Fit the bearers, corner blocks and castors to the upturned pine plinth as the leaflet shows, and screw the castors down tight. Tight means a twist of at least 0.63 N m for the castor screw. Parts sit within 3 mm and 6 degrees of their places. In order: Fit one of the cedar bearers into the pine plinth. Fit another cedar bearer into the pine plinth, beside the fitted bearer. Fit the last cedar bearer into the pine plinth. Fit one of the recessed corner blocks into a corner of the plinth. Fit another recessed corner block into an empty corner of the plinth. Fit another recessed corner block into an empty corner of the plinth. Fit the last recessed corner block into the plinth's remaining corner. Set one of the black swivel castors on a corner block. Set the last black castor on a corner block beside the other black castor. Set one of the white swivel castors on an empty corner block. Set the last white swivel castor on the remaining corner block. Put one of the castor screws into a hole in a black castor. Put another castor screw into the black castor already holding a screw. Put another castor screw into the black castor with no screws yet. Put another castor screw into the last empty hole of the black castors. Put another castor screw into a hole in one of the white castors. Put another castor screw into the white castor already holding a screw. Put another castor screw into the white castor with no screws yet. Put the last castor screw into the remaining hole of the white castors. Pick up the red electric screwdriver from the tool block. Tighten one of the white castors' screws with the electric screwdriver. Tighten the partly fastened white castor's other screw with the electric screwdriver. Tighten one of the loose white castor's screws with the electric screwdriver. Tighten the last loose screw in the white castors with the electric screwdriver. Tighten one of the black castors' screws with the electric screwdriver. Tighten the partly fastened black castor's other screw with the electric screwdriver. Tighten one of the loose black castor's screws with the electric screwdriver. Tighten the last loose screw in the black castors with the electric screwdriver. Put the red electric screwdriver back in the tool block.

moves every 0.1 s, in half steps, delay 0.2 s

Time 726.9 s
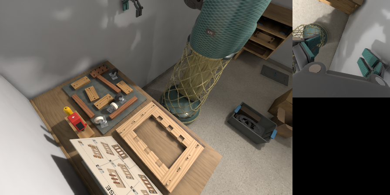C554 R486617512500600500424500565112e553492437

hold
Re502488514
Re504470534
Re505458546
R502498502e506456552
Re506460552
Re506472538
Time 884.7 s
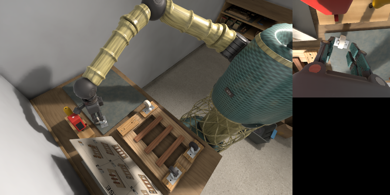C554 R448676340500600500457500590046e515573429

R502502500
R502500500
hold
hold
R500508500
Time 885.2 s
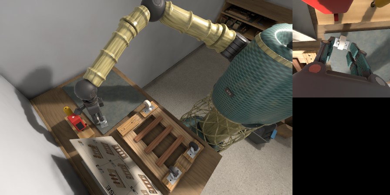C554 R448677340500600500457500590046e514574429

R500518500
R500534498
R500546498
R500548500e491528495
R500542500
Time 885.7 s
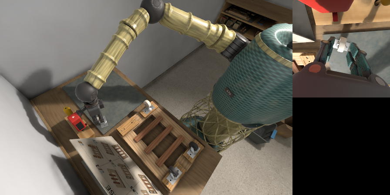C554 R448684339500600500457500590046e513577427

R500532500
R500522500
R502510500
hold
hold
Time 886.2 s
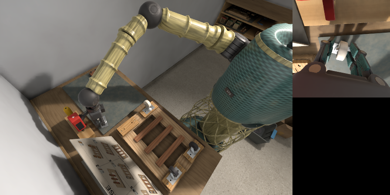C554 R448692340500600500457500590046e512581426

R500498500500500500460
R500500500500500500460
R500500500500500500460
R500500500500500500474
hold
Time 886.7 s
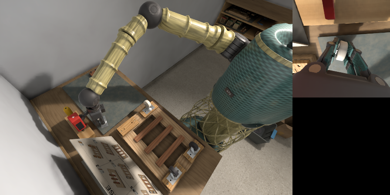C554 R448692340500600500457500590026e512581426

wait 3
R502486498
R504472498500502500500
R514452498500512500500e510468513
R528442499500524500500e512458515
R546452497500540500500e517448512
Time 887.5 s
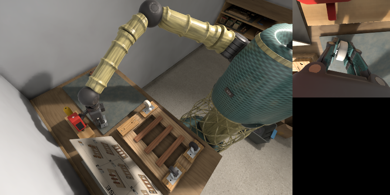C554 R449685339500600500463500593026e513577428

R558472495500554500500e519446504
R564482493500560498500e520446500
R564482493500558498500e522448497
R566482494500558498500e524446495
R566480494500560498500e525444493
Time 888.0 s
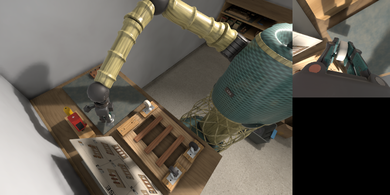C554 R463678338499600500506500600026e518563429

R566480494500560500500e527444489
R564482495500560500500
R558486495500554498500
R552490496500548498500
R540502495500536498500e516474484
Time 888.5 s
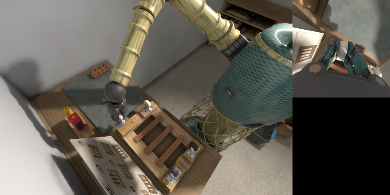C554 R480674337499600500557500582026e526548425

R524510497500522500500e507490489
R512516499500510500500
R504516500
R500516500
R500512500
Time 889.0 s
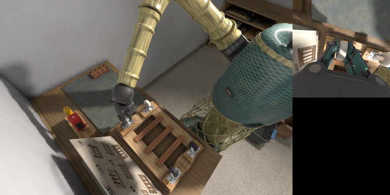C554 R487677337500600500572500570026e528545422

R500510500
R500510500
R500508500
R500506500
hold
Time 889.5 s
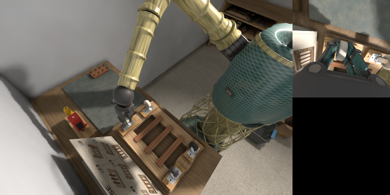C554 R486680337500600500572500570026e527546420

R502502500
hold
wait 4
R502500498
R504502496500500498500
R504504496
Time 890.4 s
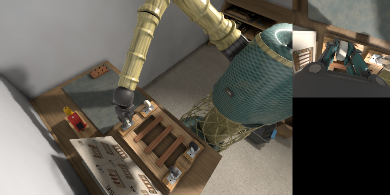C554 R486681337500600500572500570026e527546420

R502508498
R500508498
R500508500
R500506500e496508502
hold
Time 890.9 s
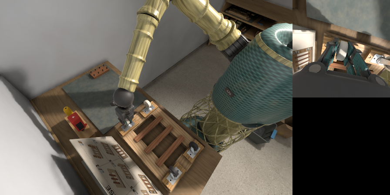C554 R487683336501600500572499570026e526548419

hold
hold
hold
hold
R502502500
R502504502
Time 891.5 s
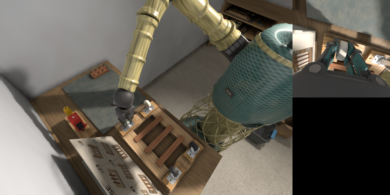C554 R487683336500600500572500570026e526548420

hold
hold
hold
R502502500
hold
hold
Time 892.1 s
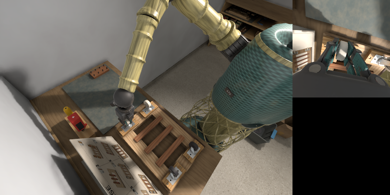C554 R487683336501600500572499570026e526548419

hold
R500500500
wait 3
R500500500500500500520
hold
hold
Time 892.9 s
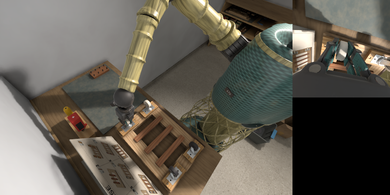C554 R487683336501600500572499570032e526548420

hold
R502494500
R502482500
R502464500
R500436500e518470520
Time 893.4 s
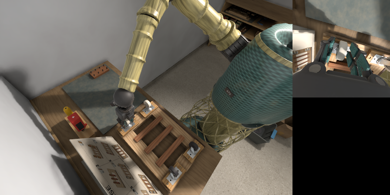C554 R487682336501600500572499570046e527547420

R500420502e521466528
R495424509500496500500e518470532
R488444517500490500500e510482533
R475472531500484500500e501500540
R465494546502478500497e491518545
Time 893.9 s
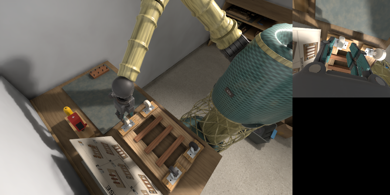C554 R486664338500600500569500572046e531540427

R454506560502472500500e484528556
R446512571500464500497e483534564
R435516586500456500500e482540574
R429516597500452500497e485546580
R423516603500448500500e487550582
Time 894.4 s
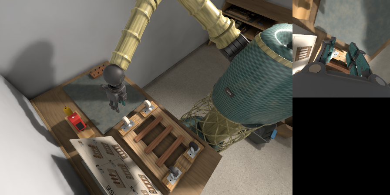C554 R473666355500600500545500589042e528547444

R420518606502446502500e489554578
R420518606502446502500e490554572
R421516604500448502496e493552565
R422516606500448502500e495550559
R421516604502446502500e496550551
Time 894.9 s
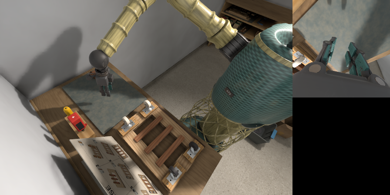C554 R451670383500600500497500600035e525562464

R423518601502446502500e495550541
R427518597500450500496e496548535
R432514590500454502500e495544527
R439512579502458502500e496538519
R447510568502464502500e493534511
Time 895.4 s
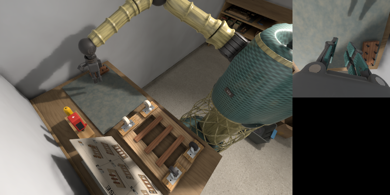C554 R431675411501600499452501588031e524575475

R454510558500470502500e495528509
R463512547500474502500e494526505
R472514537502480502497e494522501
R481518524502486502500
R487516514500492502500
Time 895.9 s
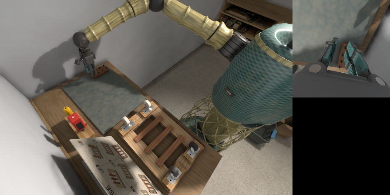C554 R419679426500600500430500572028e522583477

R495516507
R500514502
R502510498
R502508498
hold
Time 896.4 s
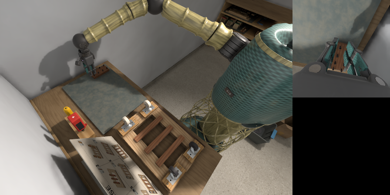C554 R418683428500600500428500569028e521586477

hold
hold
R500500498
hold
hold
hold
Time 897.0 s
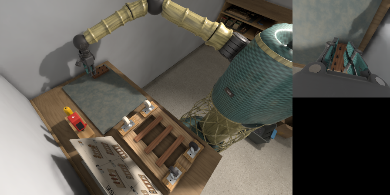C554 R418684428500600500428500569028e521586477

hold
hold
R502498498
hold
R502496498
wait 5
R500510500
R498522500
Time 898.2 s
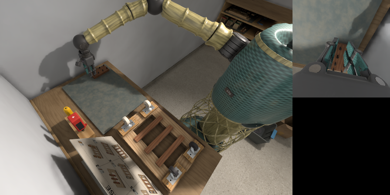C554 R418684428500600500428500569028e521586477

R498528498
R500526498
R500518498500502500500
R502510500
R502504500
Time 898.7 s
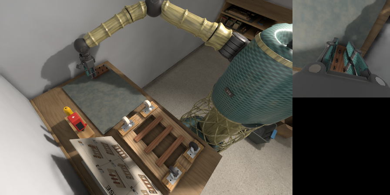C554 R417690428500600500428500569028e520589475

hold
R500498498500500500472
hold
hold
R502500500
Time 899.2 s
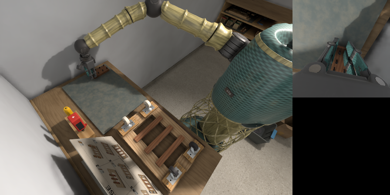C554 R417691428500600500428500570008e519589475

hold
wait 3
R502486500
R502472500e505492507
R506452495e507482509
R513444486e513470511
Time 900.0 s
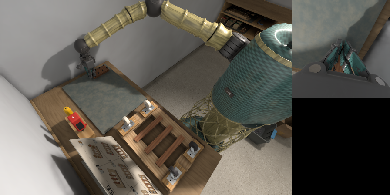C554 R417688428500600500428500570008e520588476

R527454475e513466511
R542474463e512476513
R553486454
R562490445
R575492435
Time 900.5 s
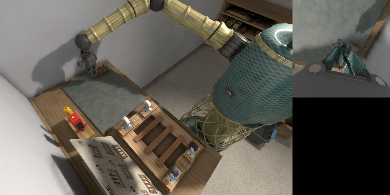C554 R426679421499600500428499570008e523581479

R586490424e513470505
R593488417e510470501
R597490414e507470493
R599490412500502498500e506466485
R599490412e504468479
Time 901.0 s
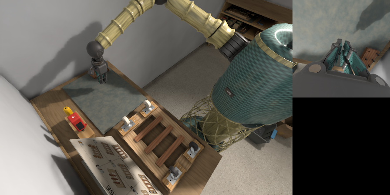C554 R451676399499600500428499570008e527572480

R599488412e501468474
R599490412e500468468
R599492412e498470462
R598490410e497470456
R598488410e496468450
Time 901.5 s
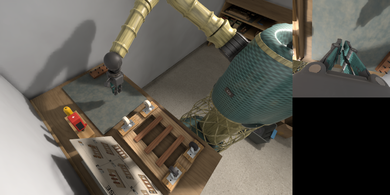C554 R475674378499600501429499570008e527563472

R600490410498502498500e495470442
R599490412e497468438
R599490412e496470432
R598490410e498470426
R597490412e501470419
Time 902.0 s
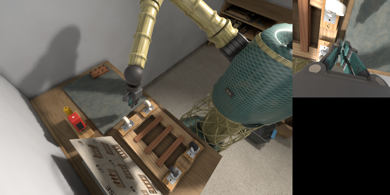C554 R504671352499600500430499571008e526553456

R599490412e502474415
R599490412e504476413
R599490412e506478409
R597490412e509478406
R597490412500502498500e515478404
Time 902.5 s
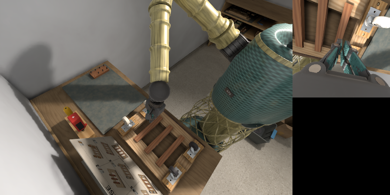C554 R527669332499600500430499571008e528545432

R599492412e519482401
R595490415e521486403
R589490419e522488411
R582492426e525490417
R575494433e525492423
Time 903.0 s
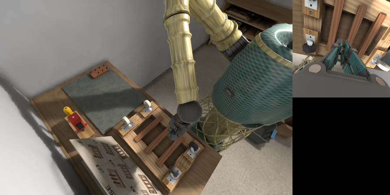C554 R553666309500600501430499572008e533540406

R566498442e523496433
R555506451e517502440
R544520461498502500500e514508446
R533530470
R522536479
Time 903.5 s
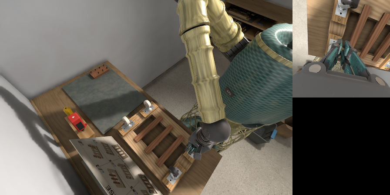C554 R569667294500600501431499572008e539540387

R511538489
R504532498
R502522500
R500516500e493512495
R500514500
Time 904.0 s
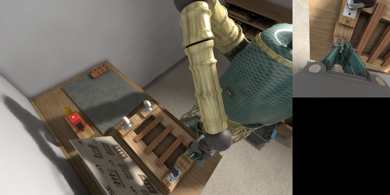C554 R572676292500600500431500572008e540543380

R500512500
R500510500
R500508500
R500506500
R500504500
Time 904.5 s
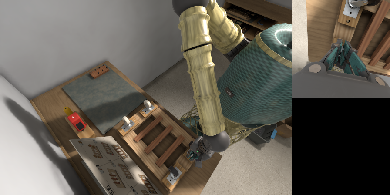C554 R572679291500600500431500572008e540545378

hold
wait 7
R500502502
hold
hold
hold
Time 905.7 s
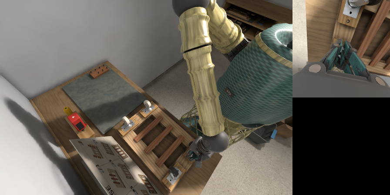C554 R572680292500600500431500572008e540545378

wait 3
R500500498
R500504498502500500500
R502506498
R502508498
R502508500
R502510500
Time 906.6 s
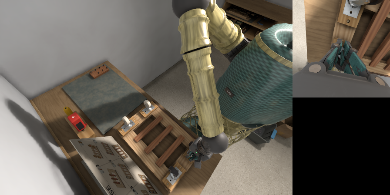C554 R572681291500600501431499572008e540546377

R500510500
R500510500
R500508500
R500508500
hold
